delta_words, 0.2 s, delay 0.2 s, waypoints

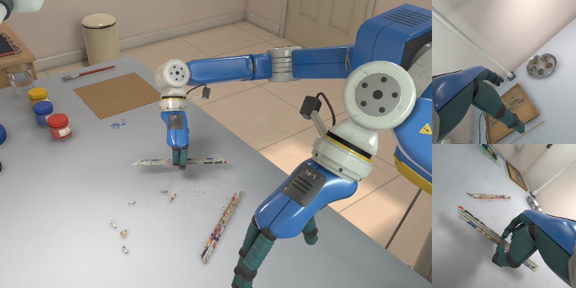R -80 658 822, 0 100 0, 7 -1 -100, 11, tips 17 25 107, 19 57 108, 6 45 64. L 80 412 333, 0 100 0, 79 0 61, 96, tips 15 12 123, 21 -106 124, 4 -106 125. Camera 692, 1 59 81, 100 -1 0

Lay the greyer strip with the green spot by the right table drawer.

R left 4 up 6 away 29 cw 1 close 4t500502498i500496498m500500500 L right 0 tipaway 0
